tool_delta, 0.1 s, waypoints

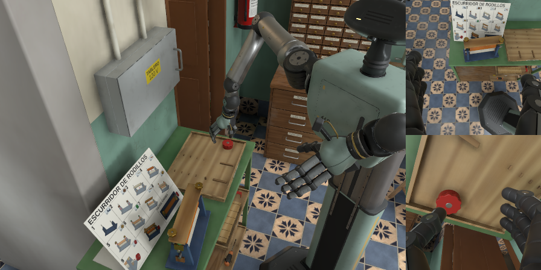R 60 1066 1291, -17 98 12, -95 -14 -27, 73, tips 0 -47 145, 23 45 147, 0 44 147, -23 45 147. L 203 574 573, -67 68 31, 43 2 90, 126, tips 0 76 145, 23 -74 147, 0 -74 147, -23 -74 147. Base. Camera 1195, -2 63 77, 100 3 0

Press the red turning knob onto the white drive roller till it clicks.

R468444541518497523501t500499500i500500500m500501500r500500500 L500500500 B500500500
